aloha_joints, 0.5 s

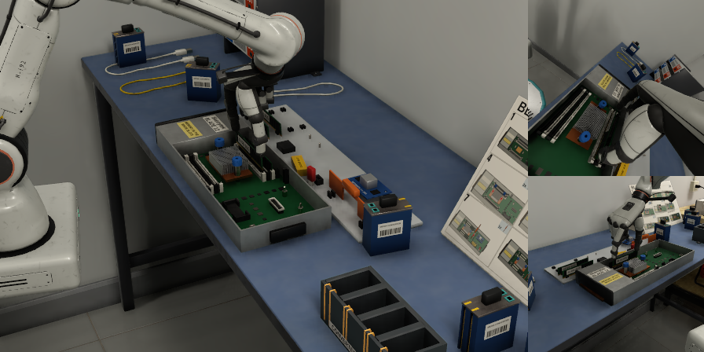R joints -2 20 98 13 87 -144, 554 143 963, 4 1 -100, -24 97 0, 73, tips 21 3 177, 21 130 178, 9 64 89, -14 60 80, -31 59 72. Torso joints 472. Base. Camera 286 -1494 1805, 16 86 -49, 98 -19 -2
[-0.027, 0.342, 1.717, 0.229, 1.521, -2.510, 0.53, 0.021, 0.003, 0.177, 0.021, 0.130, 0.178, 0.009, 0.064, 0.089, -0.014, 0.060, 0.080, -0.031, 0.059, 0.072, 0.472, 0.000, 0.000, 0.000]

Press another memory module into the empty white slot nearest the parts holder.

[-0.031, 0.383, 1.682, 0.204, 1.549, -2.494, 0.42, 0.022, 0.026, 0.177, 0.022, 0.108, 0.179, 0.009, 0.064, 0.089, -0.014, 0.060, 0.079, -0.030, 0.059, 0.073, 0.472, 0.000, 0.000, 0.000]
